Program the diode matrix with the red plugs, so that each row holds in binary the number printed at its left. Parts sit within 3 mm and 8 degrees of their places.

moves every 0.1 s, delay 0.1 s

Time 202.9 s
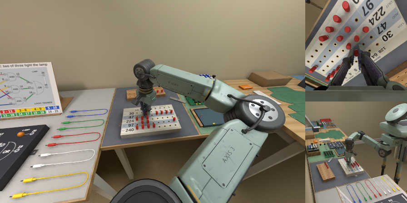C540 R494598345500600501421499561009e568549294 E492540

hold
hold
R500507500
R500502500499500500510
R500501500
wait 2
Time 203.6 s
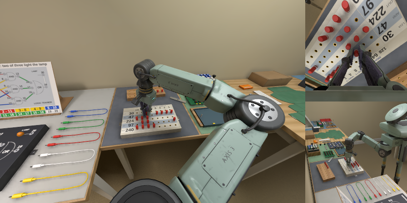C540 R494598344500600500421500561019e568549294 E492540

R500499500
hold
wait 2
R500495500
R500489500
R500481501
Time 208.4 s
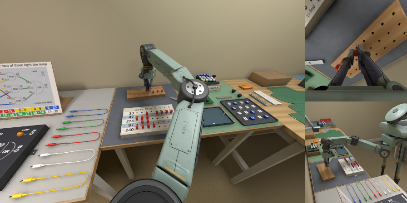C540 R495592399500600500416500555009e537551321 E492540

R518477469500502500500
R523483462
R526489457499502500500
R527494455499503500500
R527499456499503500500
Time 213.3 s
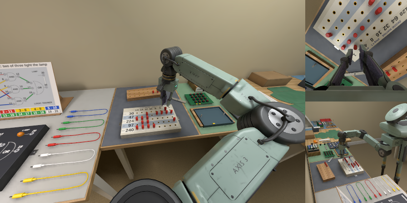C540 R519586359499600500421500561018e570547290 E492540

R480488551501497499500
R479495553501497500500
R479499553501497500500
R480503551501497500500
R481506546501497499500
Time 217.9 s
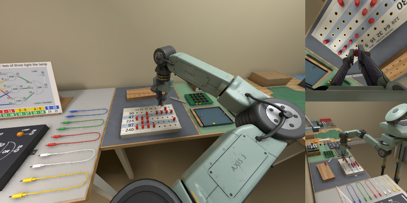C540 R514589354500600500421500561009e572547287 E492540

R500507500
R500505500
R500503500
R500502500
hold
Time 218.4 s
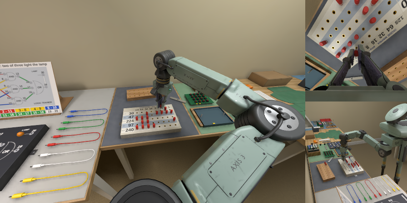C540 R514592354500600500421500561009e572548287 E492540

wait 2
R500502500
R500506500
R500510500
R500512500
R500513500
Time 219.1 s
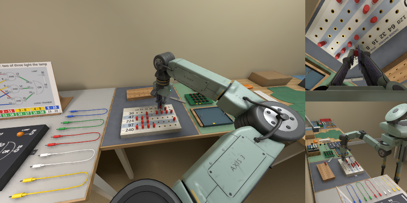C540 R514594354500600500421500561009e573549287 E492540

R500516500
R500517500
R500516500
hold
hold
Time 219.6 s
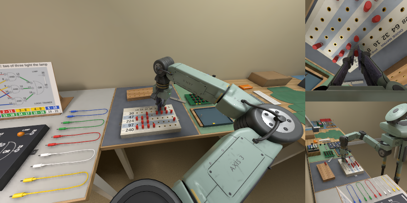C540 R514598354500600501421500561009e573552288 E492540

R500507501
R500502500499500500510
R500501500
R500500500
hold
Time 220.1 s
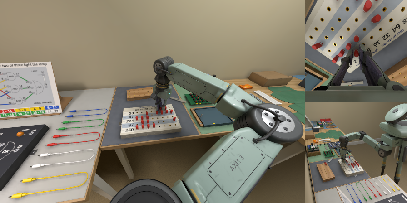C540 R514598354500600500421500561019e573551287 E492540

hold
hold
R500494500
R500488500
R500479501
R500474504
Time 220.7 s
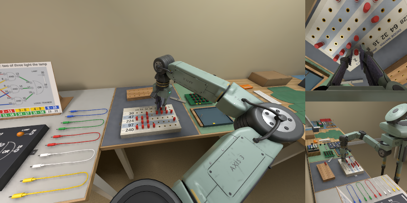C540 R514594354500600500421500561019e572549287 E492540

R499472517
R498475531500499500500
R497481545500498500500
R497488553500497500500
R497495557500497500500
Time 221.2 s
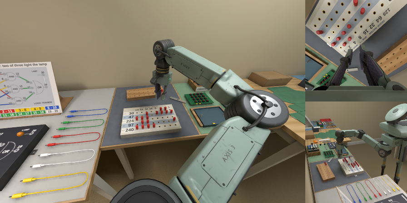C540 R513582368500600500420500560019e562545299 E492540

R497499558501497500500
R498503553501497499500
R498506549
R498510541501498499500
R498513532
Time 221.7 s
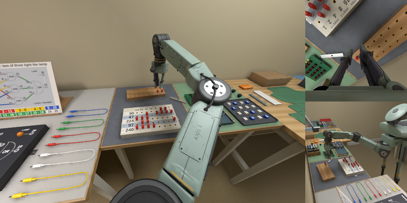C540 R512582396500600499417501556019e541547317 E492540

R499517519
R500520508
R502518501
R501512500501500500500
R500507500
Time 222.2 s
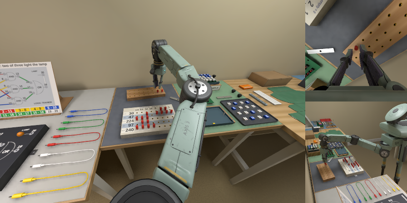C540 R512590402500600499416501555019e539551319 E492540

R499504500
R500502500
hold
hold
hold
R500505500
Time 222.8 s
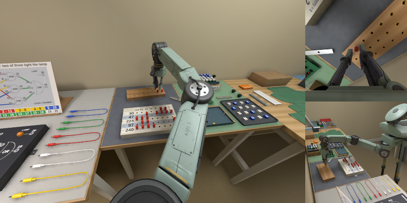C540 R512592402500600500416500555019e540552319 E492540

R500510500
R501514500
R501514500
R500512500
R500508500500500500481
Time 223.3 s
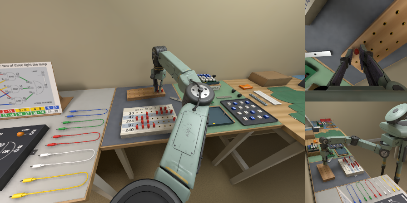C540 R512598402500600500416500555019e542555319 E492540

R500504500
R500502500
hold
hold
hold
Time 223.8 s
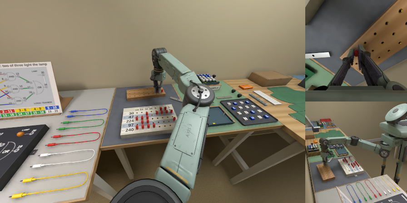C540 R512599402500600500416500555010e542555319 E492540

hold
R500496500
R500490500
R500481500
R500476498
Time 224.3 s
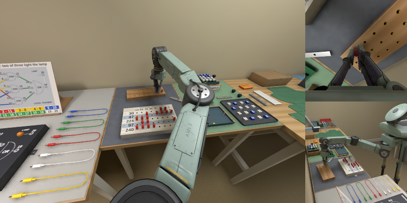C540 R512595402500600500416500555009e541553319 E492540

R499473490
R498472479500501500500
R497476466
R496482457500502500500
R496489452499502500500
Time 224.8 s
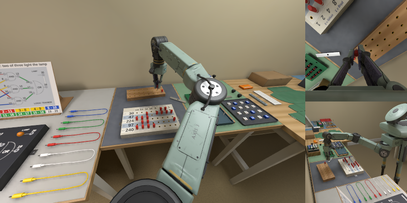C540 R511583392500600501417500556009e546547314 E492540

R496493450499503501500
R496498450
R496502451498502501500
R496504454498502500500e521496475
R496506459498503500500
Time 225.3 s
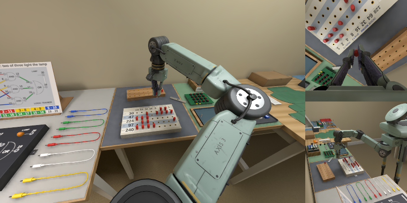C540 R508581367500600501419500559009e561544299 E492540

R496508465
R497511473499501501500
R498515485
R500517495
R500516500
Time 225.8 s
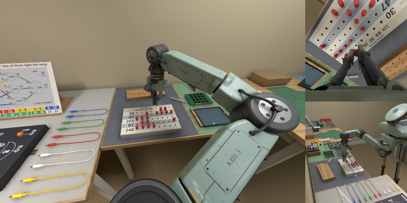C540 R507587353500600500421500561009e569545290 E492540

R500512500
R500507500
R500505500
hold
R500501500
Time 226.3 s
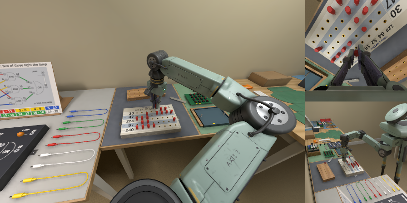C540 R507592353500600500421500561009e570548291 E492540

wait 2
R500503500
R500506500
R500510500
R501512500
R501514500
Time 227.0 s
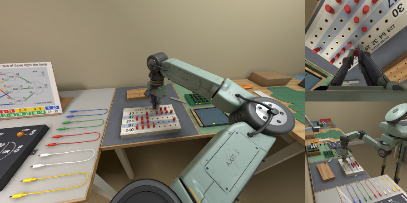C540 R507595353500600500421500561009e570550291 E492540

R500515500
R500515500
R500514500
hold
R500513500
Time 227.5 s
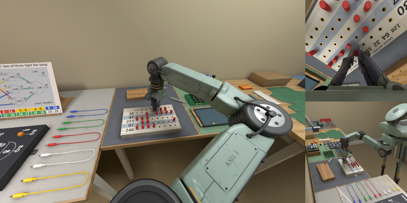C540 R507598354500600501421500561009e571551291 E492540

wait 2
R500507500
R500502500499500500510
R500501500
hold
R500499500
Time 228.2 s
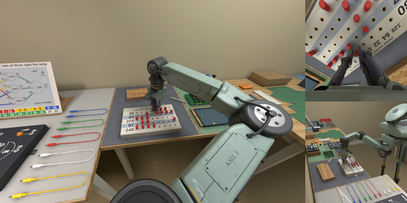C540 R507598353500600500421500561019e571551291 E492540

hold
hold
R500495500
R500489500
R500481500
R500476503
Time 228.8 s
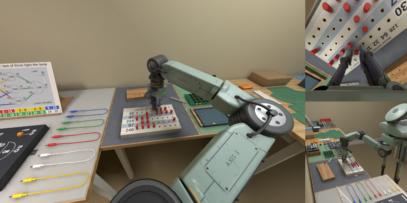C540 R507595353500600500421500561019e571550291 E492540

R503473513
R506475524500499500500
R509480537
R511485545500498500500
R512492548500498499500
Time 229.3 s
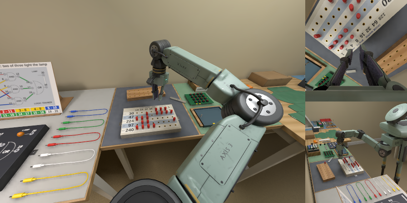C540 R510583365499600499420500560019e565545295 E492540

R513496551501497499500
R513500551
R513502551501498500500
R512505547501497500500
R510506542
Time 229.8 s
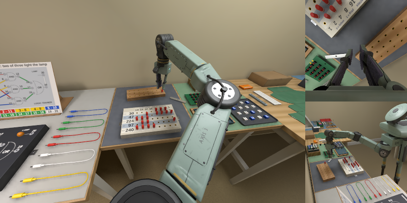C540 R517582393499600499417500556019e548547312 E492540

R509509535502498499500
R507512528
R505517517
R501520506
R500517501
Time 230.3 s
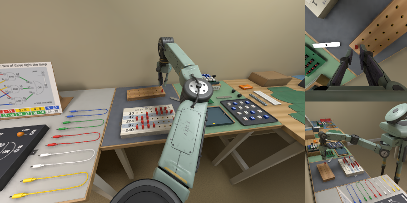C540 R520587404499600500416500555019e539550319 E492540

R500512500
R500507500
R501504500
R501502500
R500501500
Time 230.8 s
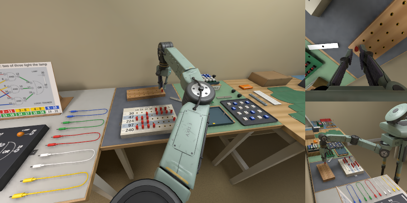C540 R520592404500600500416500555019e541552319 E492540

hold
hold
R500504500
R499510500
R499514500
R500515500
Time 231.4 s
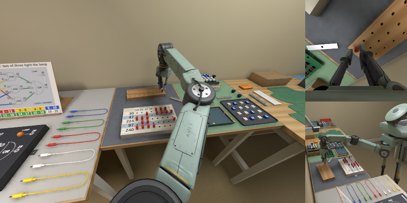C540 R520594404500600500416500555019e542553319 E492540

R500512500
R500508500500500500481
hold
R500502500
hold
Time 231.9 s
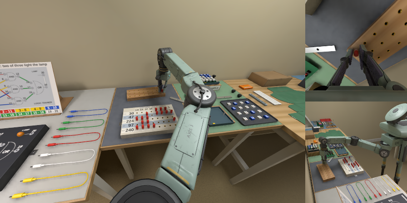C540 R520599404500600500416500555016e544556318 E492540

hold
hold
hold
R500495500
R500489500
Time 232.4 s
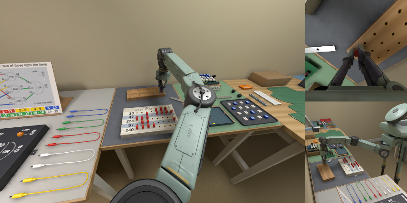C540 R520599404500600500416500555009e544556319 E492540

R500480500
R499474497
R495471487
R491472475
R486477463500502500500
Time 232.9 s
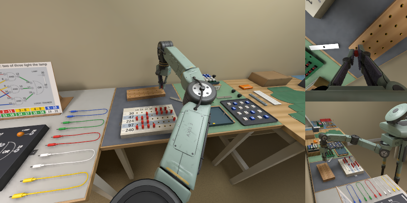C540 R519588401500600501416500555009e545549316 E492540

R483483454
R481490449499502500500
R481495449498503501500
R481499448498503501500e522493476
R481502449498503501500
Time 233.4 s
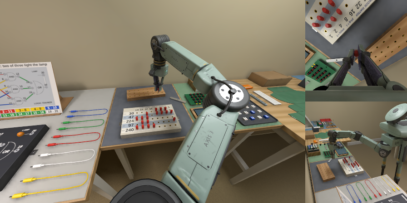C540 R510581380501600501418500558009e556545305 E492540

R481504451
R484505457499502501500
R487508464499502501500
R490510473
R493515485499501500500
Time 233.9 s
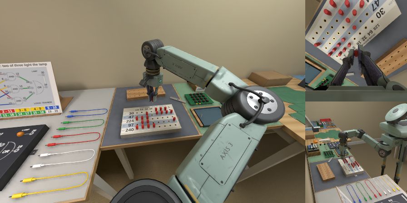C540 R502583356500600501421500561009e565543295 E492540

R498518495
R500516500
R500511500
R500507500
R500505500
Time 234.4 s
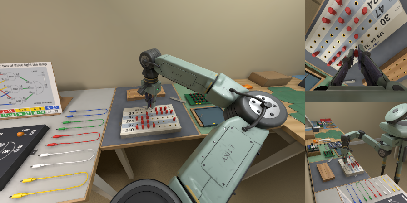C540 R500590352500600500421500562009e567546294 E492540

hold
R500501500
hold
R500501500
hold
hold
